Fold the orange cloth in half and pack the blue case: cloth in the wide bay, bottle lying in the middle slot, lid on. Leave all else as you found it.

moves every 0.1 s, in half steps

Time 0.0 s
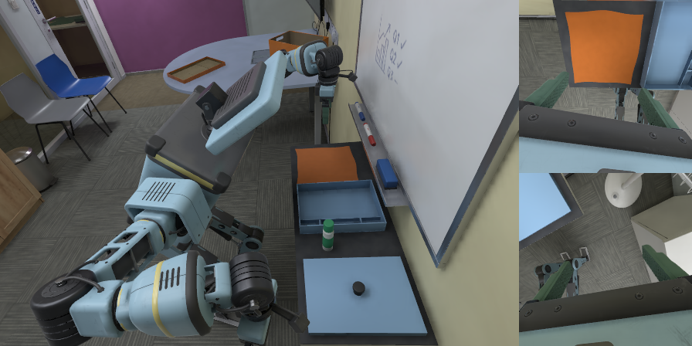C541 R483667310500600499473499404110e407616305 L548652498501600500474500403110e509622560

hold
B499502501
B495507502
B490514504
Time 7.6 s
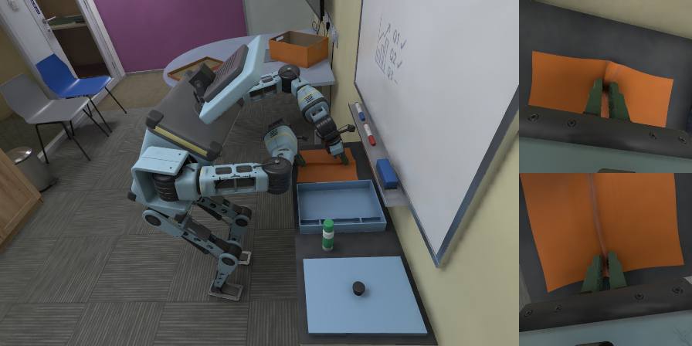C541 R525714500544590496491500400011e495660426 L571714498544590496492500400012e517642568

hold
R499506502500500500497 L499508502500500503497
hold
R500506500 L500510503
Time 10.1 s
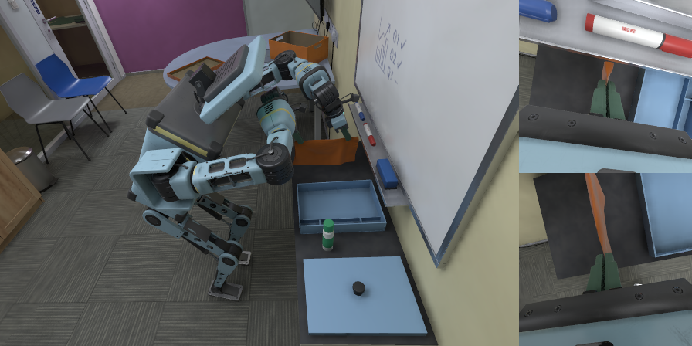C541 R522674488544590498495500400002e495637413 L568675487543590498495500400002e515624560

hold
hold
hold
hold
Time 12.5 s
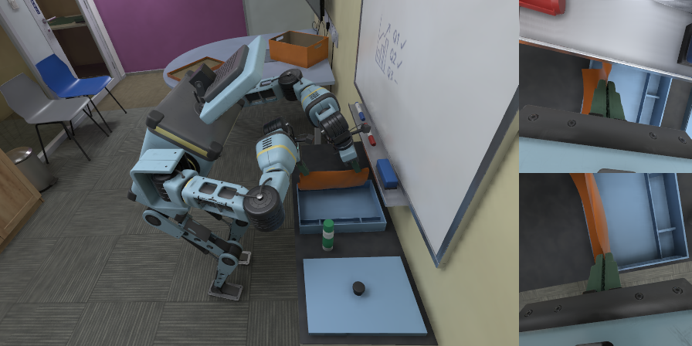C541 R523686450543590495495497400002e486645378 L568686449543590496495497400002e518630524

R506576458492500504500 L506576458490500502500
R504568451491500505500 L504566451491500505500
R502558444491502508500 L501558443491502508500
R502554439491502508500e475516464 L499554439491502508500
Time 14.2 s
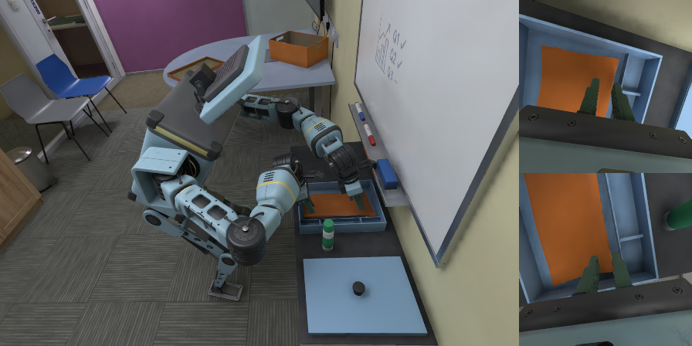C541 R524703425538592490496491400021e473654359 L566703427535593488495489401021e512646502

R492444470516492474500e433486436 L458448559514500496500
R483460452510488472517e418496436 L453468575510500498500
R482476438507484472500e397502432 L451482590504498501500
R482486428505482473511e381504434 L449490595503498503500
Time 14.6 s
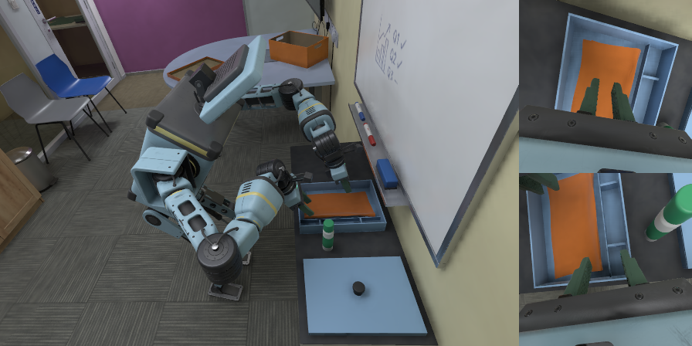C541 R521694416556583503504501400046e455652346 L557695441537593494495496400021e517635519

R486494420502482473500 L448492597505500504500
R491498420502482473509 L448492597
R499504421503482474500 L446494598
R507506423503482474504 L448492597503500503500
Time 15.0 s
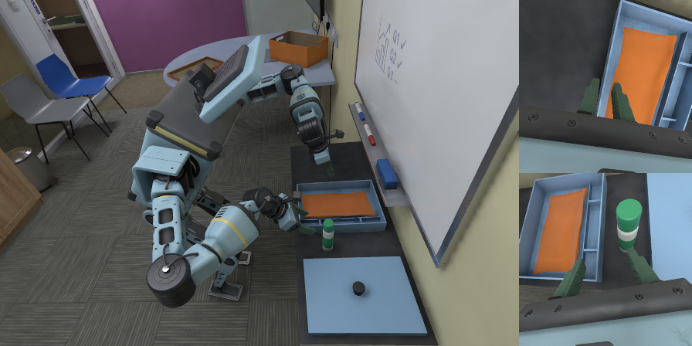C541 R519693399570570513518501402066e428653335 L545693462537593495495497400021e519630541

R509506437504486480500 L448492597505500504500
R506506453504490485500 L449494595
R502502476502494491500 L450494594502498504500
L453494591503500503500
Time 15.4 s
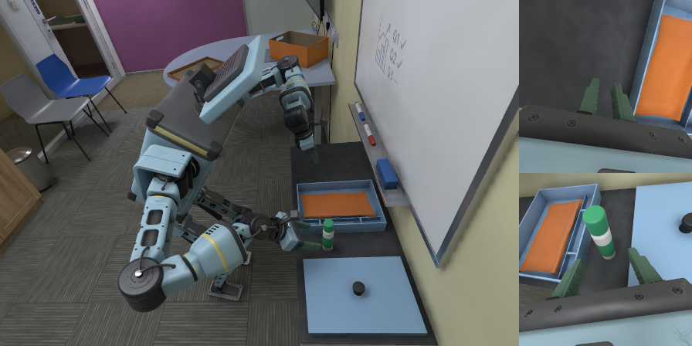C541 R520695388576562521526500404070e415652334 L534691482535594497495499400021e517628560

L461494572503500503500
L472496549
L485498527
hold
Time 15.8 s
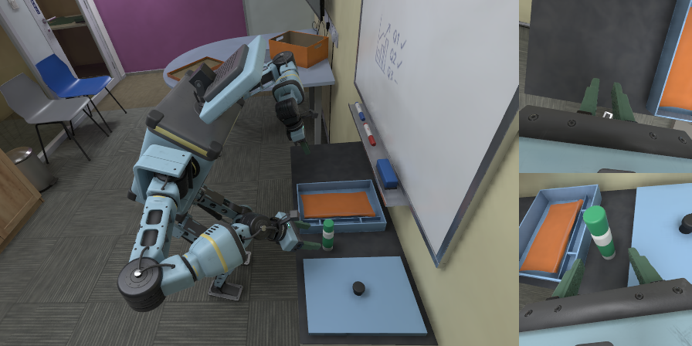C541 R520695388576562521526500404070e415652334 L528690494535594498495500400021e513628571

hold
hold
hold
R519516505500500500497
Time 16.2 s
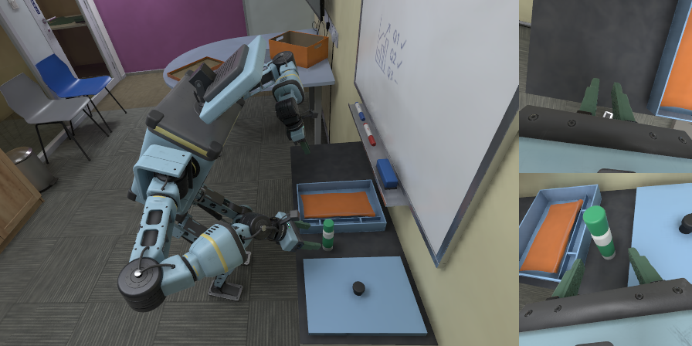C541 R520694388576562521526500404070e415652334 L528690494534594498495500400021e513628571

R537530512
R547540516500500500494
R548540514
R544536513500500500495e550514508
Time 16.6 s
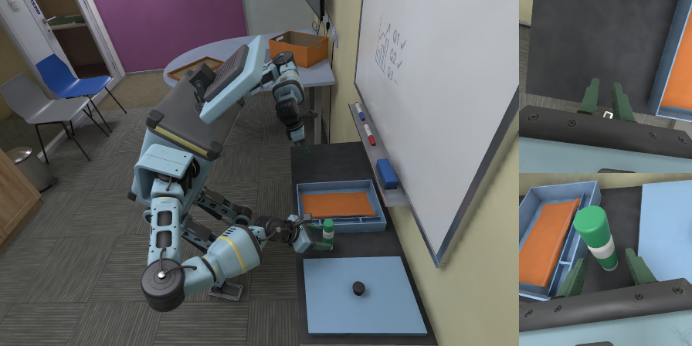C541 R530703391576562521526500404056e425657335 L528690494534594498495500400021e513628571

R536528510e540510508
R520514504
R506506502
hold
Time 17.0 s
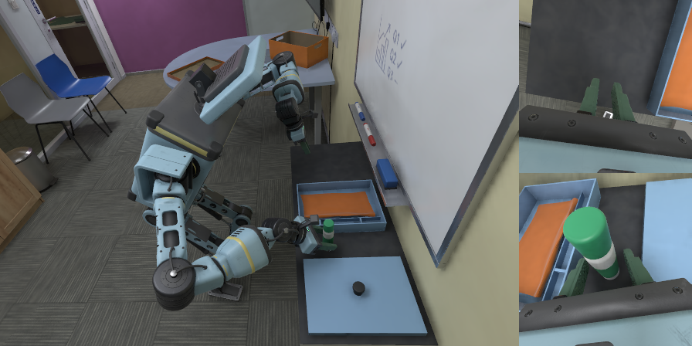C541 R534706392576562521526500404056e431658336 L528690494534594498495500400021e513628571

R500500500500500500493
hold
R500500500500500500493
hold
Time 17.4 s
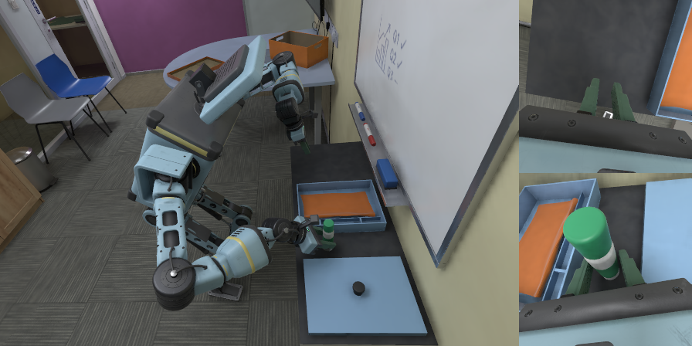C541 R534706392576562521526500404042e431659336 L528690494534594498495500400021e513628571

R500500500500500500493
hold
R500500500500500500493
hold
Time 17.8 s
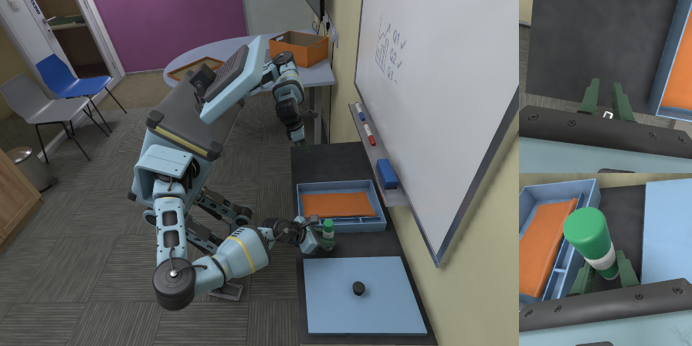C541 R534706392576562521526500404033e431659336 L528690494534594498495500400021e513628571

hold
R500500500500500500493
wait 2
R498482499498502512500
R497464497498506524500
R496450499497508531500
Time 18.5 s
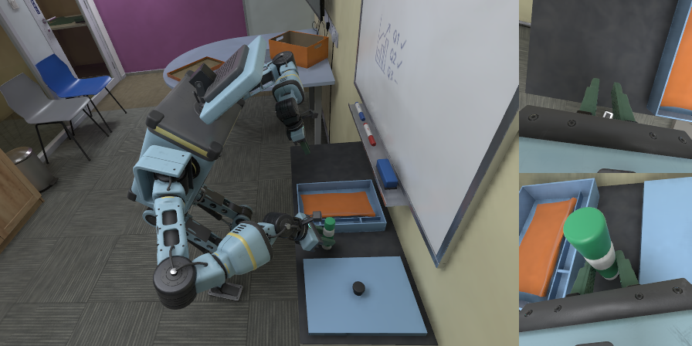C541 R534702392571568519524501403032e433656337 L528690494534594498495500400021e513628571

R494448498496508533500
R496448499496506533500
R496450502496506533500
R499460507496508536500
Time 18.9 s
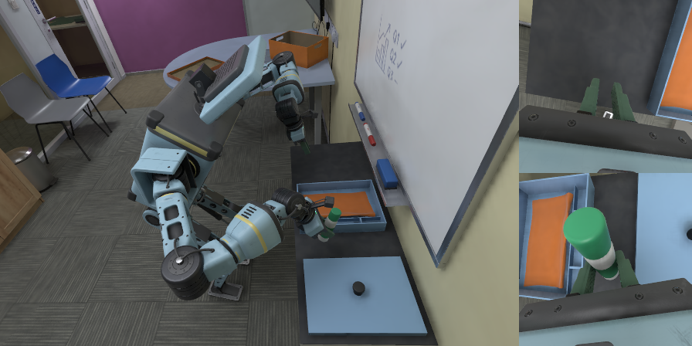C541 R533693392555582514519504402032e442649339 L528690494534594498495500400021e513628571

R503468515496508536500
R506480524496508533500e570472535
R511490530496508533500e569470539
R515500536496508533500e577480549
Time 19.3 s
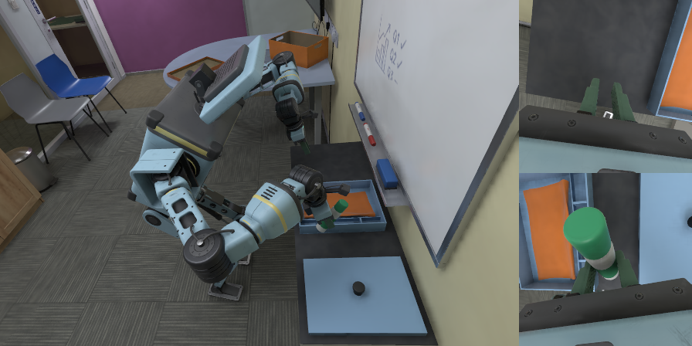C541 R534686397530595508511505401032e456643346 L528690494534594498495500400021e513628571

R515504541496508533500e577488554
R515510541495508535500e573494559
R517506543496508533500e570490563
R513516540496508533500e563496565
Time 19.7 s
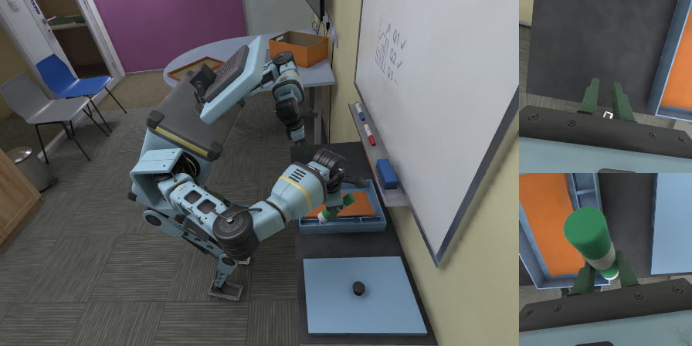C541 R537687404509599504505504400032e472641359 L528690494534594498495500400021e513628571

R513524537496506533500e555502565
R513530534497506531500
R507546532496508533500
R508540525497506526500
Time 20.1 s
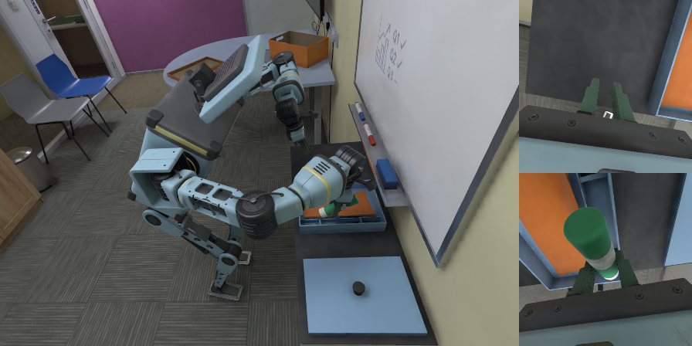C541 R539694413481598502497501400032e483643373 L528690494534594498495500400021e513628571

R504536517497504519500
R502520507499502510500
R499508502
hold
